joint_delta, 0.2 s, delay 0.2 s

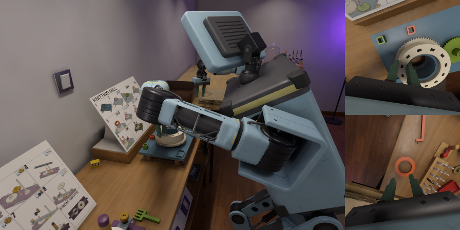R joints 77 93 -38 102 -84 94 -117, 405 -552 163, 5 4 -100, 80 60 7, 36. L joints 137 3 -106 83 -71 77 46, 496 -47 132, -1 -1 -100, -49 -87 1, 22. Torso joints 360. Base. Camera 168 761 620, 29 -86 -41, -95 -30 -4

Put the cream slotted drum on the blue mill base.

R518467482481477513469500 L500502502501502499499478 B500500500
